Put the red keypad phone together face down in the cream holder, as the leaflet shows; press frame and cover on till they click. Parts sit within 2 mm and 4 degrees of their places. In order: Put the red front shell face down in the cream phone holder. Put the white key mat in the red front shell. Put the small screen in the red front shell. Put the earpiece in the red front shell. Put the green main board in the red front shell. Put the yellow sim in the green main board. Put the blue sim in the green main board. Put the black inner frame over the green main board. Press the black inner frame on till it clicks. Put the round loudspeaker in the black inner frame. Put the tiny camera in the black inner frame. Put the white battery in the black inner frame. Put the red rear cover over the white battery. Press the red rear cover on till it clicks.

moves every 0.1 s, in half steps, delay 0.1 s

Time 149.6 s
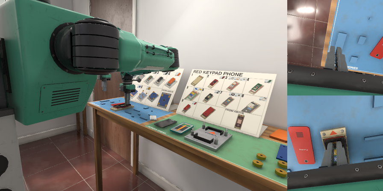C512 R475569510500600500570499429007e527497435 L428558552500600500572500431003e340502519

R501502496
hold
R500498498
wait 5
R500498498502500500512
hold
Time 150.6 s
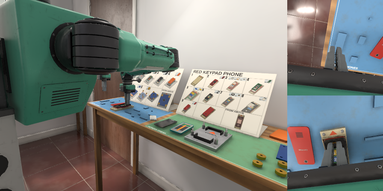C512 R475570510500600500570499429007e527497435 L428558552500600500572500431003e340502519

hold
hold
hold
R501494496
R501488496
R500484498
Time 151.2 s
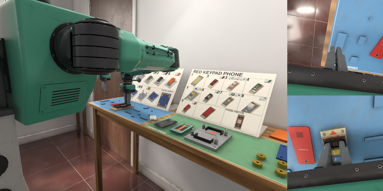C512 R475569510500600500570500429019e527497435 L428558552500600500572500431003e340502519

R500486498
R500486498
R500486498
hold
hold
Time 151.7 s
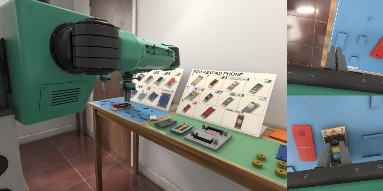C512 R475566510500600500570500429019e527495435 L428558552500600500572500431003e340502519

R501498496
hold
R501496496500500500535
R508490487
R519482473500496500500
R541484444500486500500
R560490418500474502500
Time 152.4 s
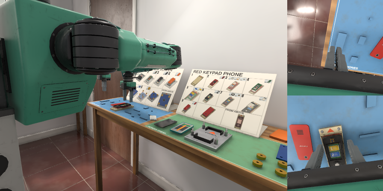C512 R478564507500600500572500431054e533493430 L428558552500600500572500431003e340502519

R572496404500466502500
R573498400500460500500
R573500400500454500500
R573500402498452500500
R573500402498454500500
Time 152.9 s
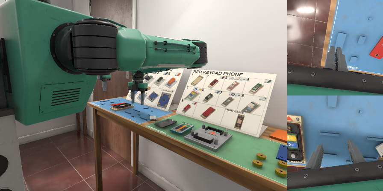C512 R494563484500600501590501456054e551492412 L428558552500600500572500431003e340502519

R573500402500458500500e554492401
R568504408500464500500
R560510417500470500500
R540520444498480500500
R519522473498490500500
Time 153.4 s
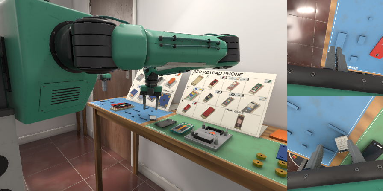C512 R513564460500600501600500490054e565491385 L428558552500600500572500431003e339501519

R506514491
hold
hold
hold
hold
R500500500
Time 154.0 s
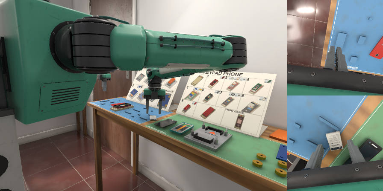C512 R515568457500600500600500495054e566492382 L428558552500600500572500431003e340501519

R498500500
hold
hold
hold
R500500498502500500492
R500504498506498501500
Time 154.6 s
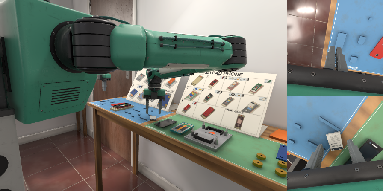C512 R515568457500600500600500495053e566493382 L428558552500600500572500431003e340501519

R499508496508498499500
R499510496510498500500
R499510496510496500500
R501508496510496500500
R499508496510498500500
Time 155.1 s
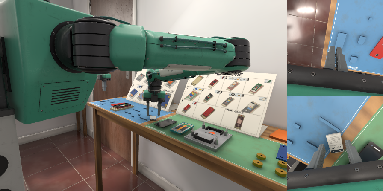C512 R515571456500600509600500498046e568495378 L428558552500600500572500431003e340501519

R499510496510498500500
R501510496508498499500
R500508498
R498506500502500500500
R498506500
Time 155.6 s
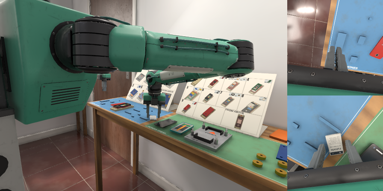C512 R515573456500599514600500499046e568496375 L428558552500600500572500431003e340501519

R500506498
hold
hold
hold
R498498498500500500485
hold
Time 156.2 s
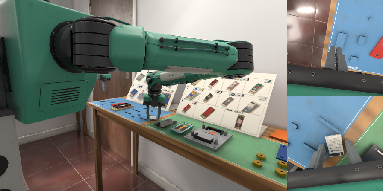C512 R515574456500599515600500499046e568497375 L428558552500600500572500431003e340501519

hold
R500498498500500500497
R500492500500498500500
R498472502500494500500
R486456512500482500500
R464450535498456500500e488472549
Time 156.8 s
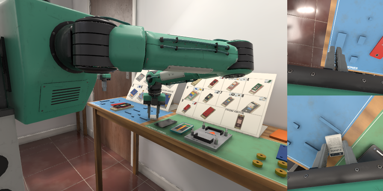C512 R515572457500599514600500501033e568496375 L428558552500600500572500431003e340501519

R445458552496434499500e478474575 Le504504501
R440472557496424499500e470484582 Le502504500
R445486554496422497500
R450494549496422497500
R450496547498422498500
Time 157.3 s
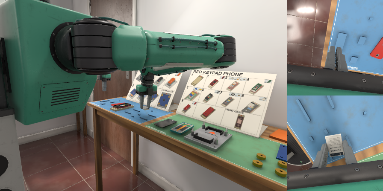C512 R501563471494599508580500560033e560491397 L428558552500600500572500431003e340502519

R452498545498422498500
R454498545499422496500
R454498545499422496500
R454498545501420496500
R454498547501420496500e447500564
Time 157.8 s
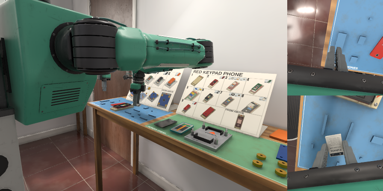C512 R488563483494600501519501598033e549492414 L428558552500600500572500431003e340502519

R454498549503422496500e445498562
R451498553503422494500
R449502553503424494500
R447506554503430496500
R453508551504442499500
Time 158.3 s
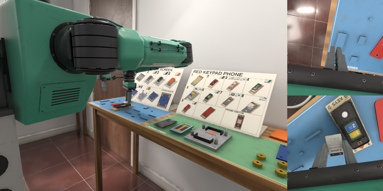C512 R476563496498600498456501590033e537492427 L428558552500600500572500431003e340502519

R468512533504460499500
R484514514502480498500
R495508503
R500502498502498500500
hold
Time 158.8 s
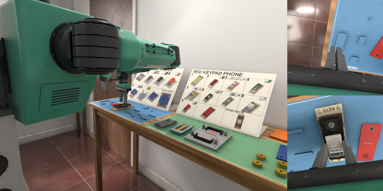C512 R469567505500600499430500572033e528495434 L428558552500600500572500431003e340502519

hold
R500496498
hold
hold
R501496496
hold
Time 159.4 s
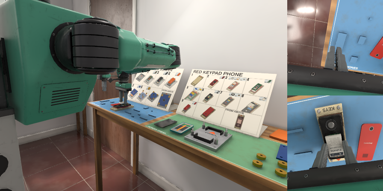C512 R469567505500600500430500571033e528495434 L428558552500600500572500431003e340502519

hold
R500498498
hold
R500502498
R500506498
R500508498
R500508498
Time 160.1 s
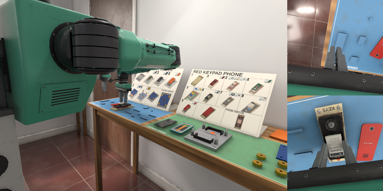C512 R469567505500600500430500571033e528495434 L428558552500600500572500431003e340502519

R501506496
R501504496
hold
R500500498
R500500498
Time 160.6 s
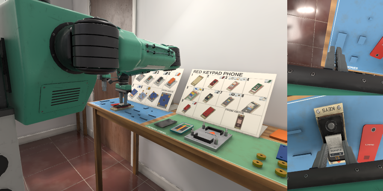C512 R469569504500600500430500571033e528496434 L428558552500600500572500431003e340502519

R500502498
hold
R500500498
R500498498
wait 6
R501496496
hold
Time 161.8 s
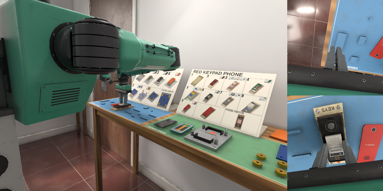C512 R469569505500600500430500571033e528496434 L428558552500600500572500431003e340502519

hold
hold
R500502498
hold
hold
R500498498
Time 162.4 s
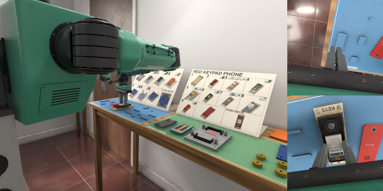C512 R469569505500600500430500571033e528496434 L428558552500600500572500431003e340502519

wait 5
R501498496500502500529
hold
R500498498500500500500
hold
R500492500 L495498505
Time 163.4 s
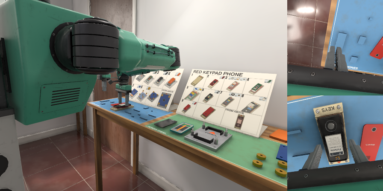C512 R469569505500600500430500572062e527496434 L428558552500600500572500431003e340502519

R497478504 L486498524
R489468520500504500500 L474496548
R469472552500514500500 L460496575
R455488576500520500500 L455498580
R455512578500520500500 L466500561
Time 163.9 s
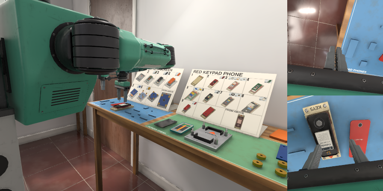C512 R463564515499600499436500577062e517495440 L420558567500600500572500431003e339502519

R466526559502518500500 L480498535
R483530530502512500500 L494494513
R497524508
R502512498
hold
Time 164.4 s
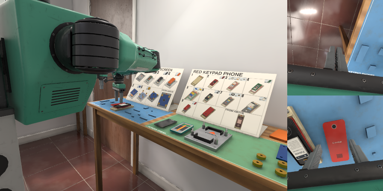C512 R459571523499600499444500583062e507500445 L418557572500600500572500431003e339502519

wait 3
R501498496
hold
hold
R499500496
R498502498
R496506497
